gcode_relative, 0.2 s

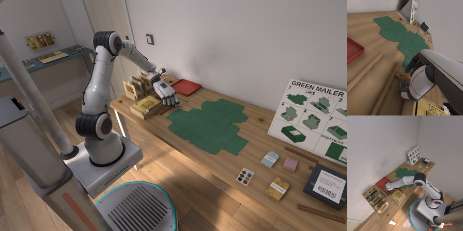R 595 88 12, 0 -3 -100, -3 -100 3, 15, tips 24 41 155, 24 93 157, 9 62 105, -14 57 94, -30 56 85. Base. Camera -144 -701 749, 55 58 -60, 66 -74 -10

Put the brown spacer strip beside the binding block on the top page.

G91 G1 X1.1 Y-0.3 Z-4.1 A-0.3 B-0.2 C0.0 S15.5
